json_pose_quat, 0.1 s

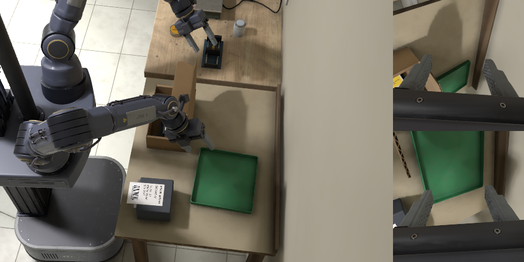R 547 -156 202, 51 -7 -86, 85 -12 51, 72. L 563 266 210, 55 -41 -73, 74 -15 65, 72. Base. Camera 484 -950 1530, 3 54 -84, 100 1 5
{"right": {"position": [0.547, -0.156, 0.202], "rotation": [0.197, 0.728, 0.632, 0.175], "gripper": 0.072}, "left": {"position": [0.563, 0.266, 0.210], "rotation": [0.353, 0.752, 0.546, 0.109], "gripper": 0.072}, "base": [0.000, 0.000, 0.000]}

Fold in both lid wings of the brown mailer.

{"left": {"position": [0.574, 0.264, 0.205], "rotation": [0.263, 0.721, 0.622, 0.153]}}
